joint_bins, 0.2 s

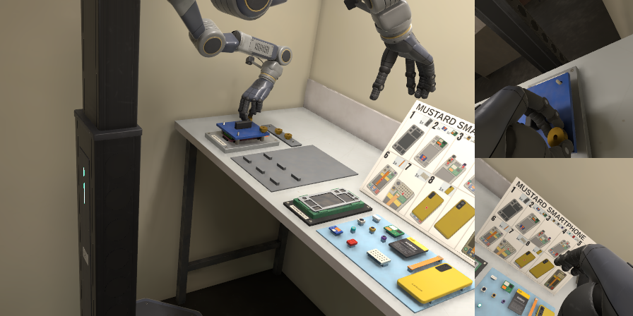R joints -6 102 87 118 -68 -101 -110, 356 -415 381, 0 0 -100, 100 0 0, 96, tips 15 -12 123, 21 106 124, 4 106 125, -13 107 122, -28 104 102. L joints 16 48 -25 27 30 -109 -163, 467 263 58, 0 0 -100, 94 35 0, 15, tips 24 -33 123, 23 -64 124, 5 -62 123, -10 -41 58, -22 -40 53. Torso joints 751. Base. Camera -490 -1119 679, 51 75 -42, 85 -51 10

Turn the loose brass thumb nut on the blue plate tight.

128 128 128 128 128 128 128 255 128 128 128 128 128 128 128 128 128 128 128 128 128 128 128 123 129 118 127 122 126 106 1 126 128 128 128 128 128 128 128 128 128 127 127 128 128 127 128 128 128 128
